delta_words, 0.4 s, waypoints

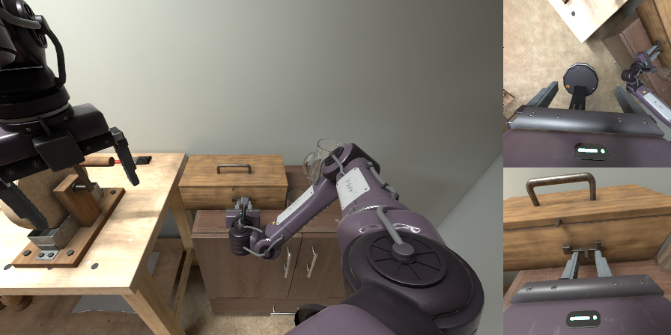R -28 600 545, 0 34 94, 100 0 0, 30. L -236 227 223, 0 100 0, 70 0 71, 110. Camera 667, 0 61 79, 100 0 0

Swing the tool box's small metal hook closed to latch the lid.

R right 0 tipaway 0 close 20 L right 0 tipaway 0
